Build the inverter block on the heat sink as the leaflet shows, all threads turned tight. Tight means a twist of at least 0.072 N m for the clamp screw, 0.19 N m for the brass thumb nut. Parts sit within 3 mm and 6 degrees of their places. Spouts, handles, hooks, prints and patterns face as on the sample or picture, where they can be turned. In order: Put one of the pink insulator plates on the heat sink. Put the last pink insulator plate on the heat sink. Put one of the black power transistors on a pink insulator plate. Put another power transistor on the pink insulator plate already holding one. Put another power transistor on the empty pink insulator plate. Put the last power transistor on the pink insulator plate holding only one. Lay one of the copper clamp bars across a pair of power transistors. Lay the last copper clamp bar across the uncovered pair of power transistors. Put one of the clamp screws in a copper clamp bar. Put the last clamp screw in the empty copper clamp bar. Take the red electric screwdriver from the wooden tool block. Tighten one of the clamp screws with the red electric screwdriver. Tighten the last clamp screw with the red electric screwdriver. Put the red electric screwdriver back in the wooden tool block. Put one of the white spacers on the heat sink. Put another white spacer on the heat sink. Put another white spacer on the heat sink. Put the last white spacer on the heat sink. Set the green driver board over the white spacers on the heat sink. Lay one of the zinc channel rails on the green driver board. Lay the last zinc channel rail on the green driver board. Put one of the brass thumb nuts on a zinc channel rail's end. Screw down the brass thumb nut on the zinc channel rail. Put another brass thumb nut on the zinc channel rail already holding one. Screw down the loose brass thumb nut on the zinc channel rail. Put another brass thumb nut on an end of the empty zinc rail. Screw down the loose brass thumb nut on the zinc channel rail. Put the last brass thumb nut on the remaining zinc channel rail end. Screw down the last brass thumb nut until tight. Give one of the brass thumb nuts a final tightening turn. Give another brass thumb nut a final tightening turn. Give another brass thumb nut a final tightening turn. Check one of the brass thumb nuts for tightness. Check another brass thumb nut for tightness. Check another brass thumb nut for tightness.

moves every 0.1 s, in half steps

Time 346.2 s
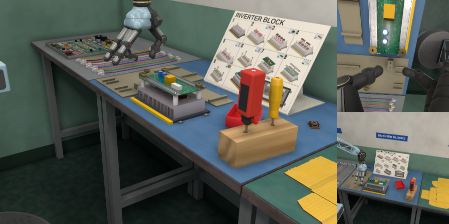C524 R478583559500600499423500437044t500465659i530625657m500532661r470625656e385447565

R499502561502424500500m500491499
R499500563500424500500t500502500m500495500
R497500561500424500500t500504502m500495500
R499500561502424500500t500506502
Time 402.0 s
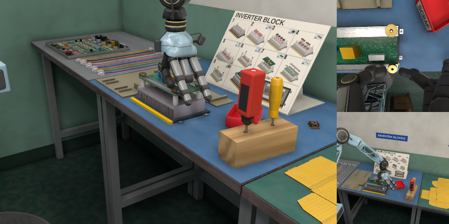C524 R505593505500600500549500413026t500474658i530625657m500524660r470621661e422447526

Rr500503497
R500500500t500501500m500499500r500504496
Rt500505500m500495500
R500502502
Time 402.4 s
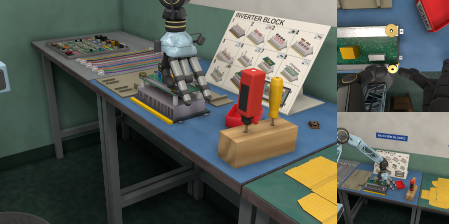C524 R505593505500600500549500413022t500476658i530625657m500521660r470620661e422447526

Rt500504500m500495500
R498500502t500503500m500495500
Rt500499500m500501500
Rt500501498i500498502m500495497r500503497
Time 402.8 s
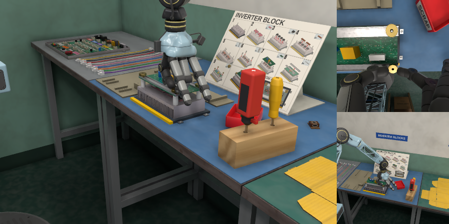C524 R505593505500600500549500413018t500478658i530625657m500520660r470620661e422447526

Ri500496504m500495497r500502498
Rt500502499m500494498r500502498
Rm500494498r500502498
Rt500503499m500493497r500502498
Ri500499501m500492497r500502498
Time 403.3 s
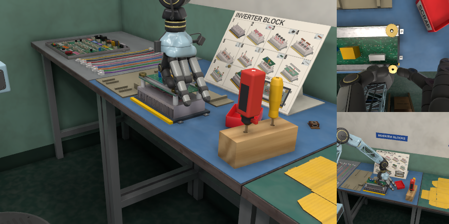C524 R505593505500600500549500413017t500479657i530620661m500519660r470616664e422447526

Rt500504498i500499501m500491496r500502498
hold
Ri500498501m500490496r500503497
Rt500505498m500489495r500504497
Ri500499501m500488495r500504497
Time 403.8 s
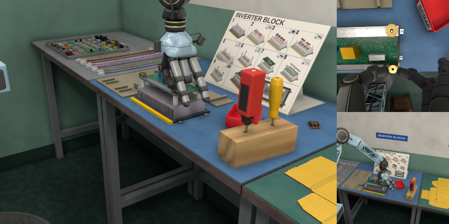C524 R505593505500600500549500413017t500479657i530617663m500519660r470615666e422447526

R500498502500502500500t500506497i500495504m500487494
R500498502500514500500r500501499
R500498502500532500500t500507496i500498501m500486493
R500498502500560500500t500508496i500499500r500499501
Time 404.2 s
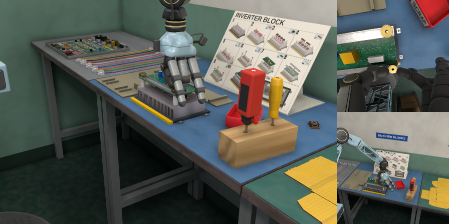C524 R505593505500600500533500406017t500479658i530613666m500519660r470616664e422447528

R498498500500584500500i500498501m500485492r500497502
R500498500500580500500t500509495i500495503m500484491
R500498500500558500500t500510495i500495503m500483491
R500498500498532500500i500495503r500497502
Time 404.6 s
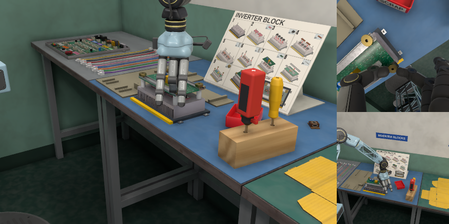C524 R505593505500600500484500401015t500479658i530609669m500518660r470613666e421450535

R500498500498512500500t500511494i500496503m500482490r500495503
R500500500500504500500t500512494m500481489
Ri500498501m500480488r500495503
Rt500513493i500498501m500479488r500495503
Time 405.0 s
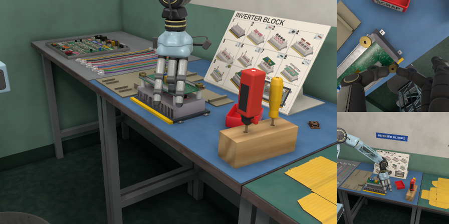C524 R505593505500600500481500402015t500479658i530605671m500518661r470608670e421450536

R500500498500518500500i500498501r500495503
R500500498500542500500i500498501m500478487
R500500500498540500500t500514492i500498501m500477486r500497501
R500500498498520500500
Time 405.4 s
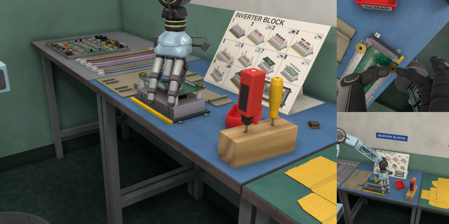C524 R505593505500600500460500408015t500479658i530603672m500518661r470602672e421452539

R500500498500506500500t500515491i500498501m500476485r500498501
hold
Rt500516491i500497502m500475484r500498501
R500500498500520500500
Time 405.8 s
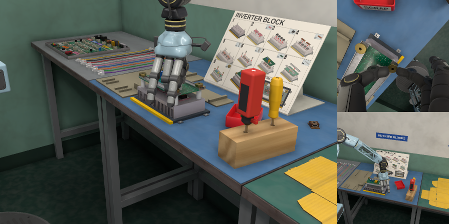C524 R505593505500600500458500409015t500479658i530601673m500518661r470601673e421452539

R500500498500544500500t500517490i500497501m500473483r500497501
R500500498500540500500
R500500498498520500500t500518489i500498501m500472481r500498501
hold
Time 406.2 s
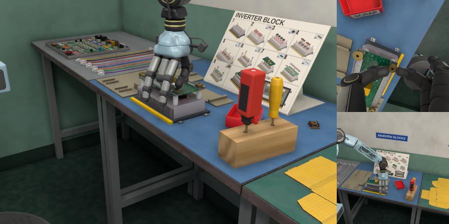C524 R505593505500600500440500420015t500479658i530598675m500517661r470598674e421453542

Rt500519488i500497501m500471480r500498502
hold
hold
Ri500499501r500498501
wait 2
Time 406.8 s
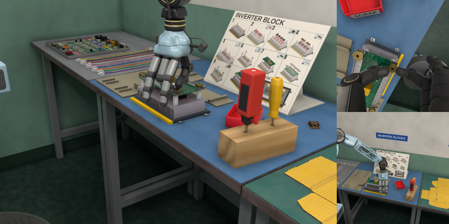C524 R505593505500600500440500420015t500479658i530595676m500517661r470595676e421453542

hold
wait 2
R502500498500528500500
R502500498500548500500
R502500498500538500500
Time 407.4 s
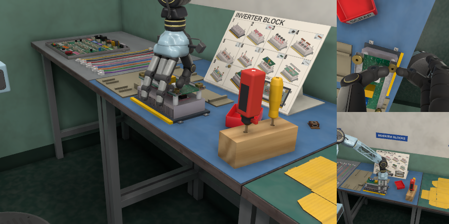C524 R505593505500600500428500431015t500479658i530595676m500517661r470595676e421454544

hold
hold
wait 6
Rt500510495m500484491
Rt500499500m500499500
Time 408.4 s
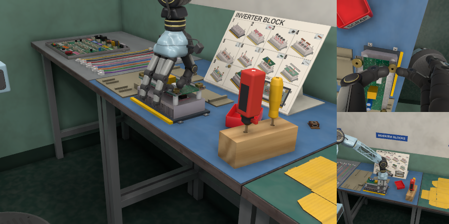C524 R505593505500600500424500435015t500479658i530595676m500517661r470595676e421455545

Rm500501500
Rt500499500
R500500500t500499500m500502500
Rt500498500m500502500
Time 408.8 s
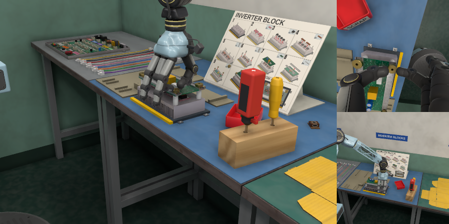C524 R505593505500600500423500436017t500478658i530595676m500518661r470595676e421455545

Rt500495500i500502499m500505500r500502499
Ri500516492m500505500r500515492
Ri500517491m500504499r500517490
Rt500499500i500516490r500516490
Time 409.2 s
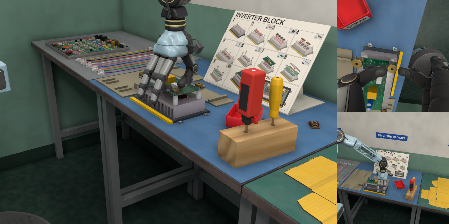C524 R505593505500600500423500436025t500474658i530604672m500523661r470604672e421455545

Ri500512491r500514490
Ri500512491r500512490
R500490502500496500500i500510492r500508493
R502472502500490500500r500505496
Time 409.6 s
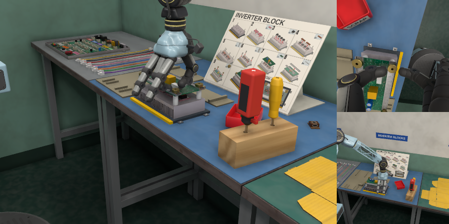C524 R505592505500600500424500435027t500474658i530622659m500524660r470622659e421455545

R506462503500474500500
R511468507500452500500r500501499
R517480510500436502500
R520486512500426502500
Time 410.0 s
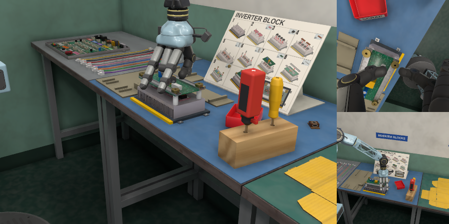C524 R507586507500600500448500414027t500474658i530624658m500524660r470622659e419451541

R519494510500422500500r500504496
R520498512502422500500r500503497
R520500512502422500500
R520500512502422500500
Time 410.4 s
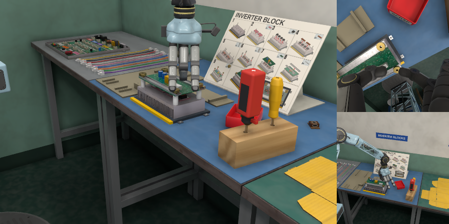C524 R511585509500600500505500400027t500474658i530624657m500524660r470621661e421449534

R520498512500422500500e509498477
R520500512500422500500r500503497e510500479
R520500514502422500500
R518500512502422500500
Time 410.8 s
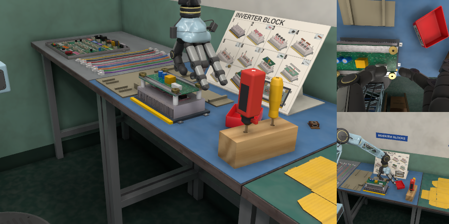C524 R516585512500600500560500420027t500474658i530624657m500524660r470619662e423449528

R520500512502422500500r500503497
R520500514500422500500
R520500512500422500500r500506494
R520500512502422500500
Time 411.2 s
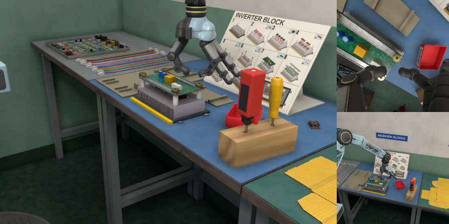C524 R520585515500600500594500467027t500474658i530624657m500524660r470618663e426449522

R518500512502424500500
R517502510500426500500
R515506510500438500500
R511514507502458500500
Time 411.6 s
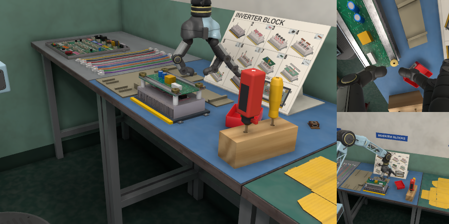C524 R524586517500600500598500520027t500474658i530624657m500524660r470619662e429450517

R507520505502476500500
R500522502
R500522500
R500522498
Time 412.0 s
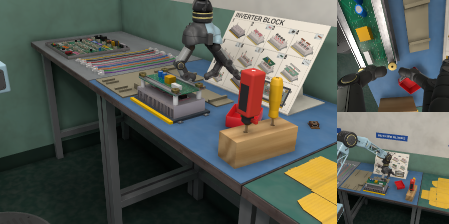C524 R524590518500600500595500530027t500474658i530624657m500524660r470619662e432452516

R500518498
R500512500
hold
hold
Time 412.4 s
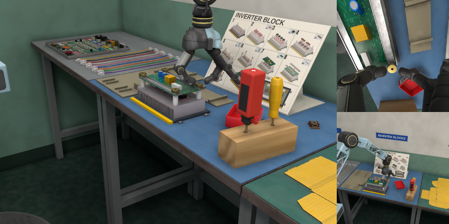C524 R524593517500600500595500530027t500474658i530624657m500524660r470619662e433454516

R500500500
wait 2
R498500502t500504500m500496500
Rt500505500m500495500
R498498500m500495500
Rt500504500m500495500
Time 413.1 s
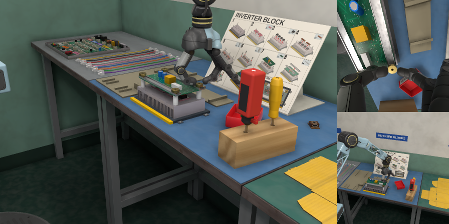C524 R524593518500600500595500530019t500478658i530624657m500520660r470619662e433453516

Rt500503500m500495500
Rt500503500m500498500
Rt500502497m500494496r500505495
Rt500509494i500497503m500483490r500502498
R500502500t500515490i500493506m500474483r500498501
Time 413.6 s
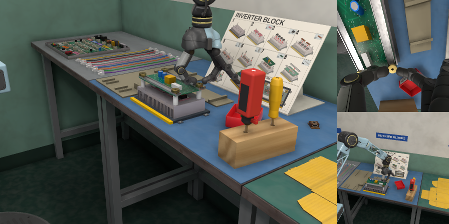C524 R524593518500600500595500530016t500479658i530624658m500518660r470618663e433453516

Rt500517489i500491507m500472481r500495504
R500500498500502498500t500518489i500492506m500471481r500495504
R500500498500516498500i500492506r500497502
R500500500500536500500i500492505m500470481r500498502
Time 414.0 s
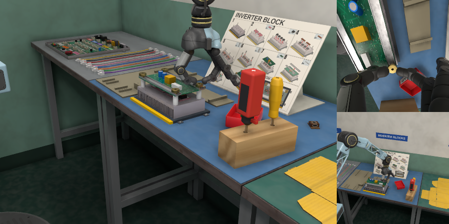C524 R524593518501600500597499526016t500479658i530614666m500518661r470611669e432453516

R500500500498564500500i500492505r500498501
R500500500498584500500i500492505r500498501
R500502500500578500500i500492505
R500502500500556500500
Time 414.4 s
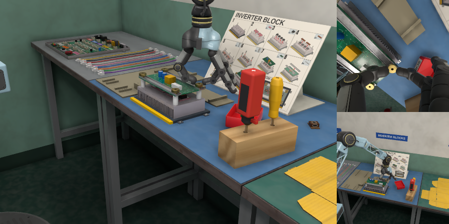C524 R524593517500600500597500474015t500479659i530603672m500518661r470604673e432454523

R500502500500530500500
R498502502
hold
hold
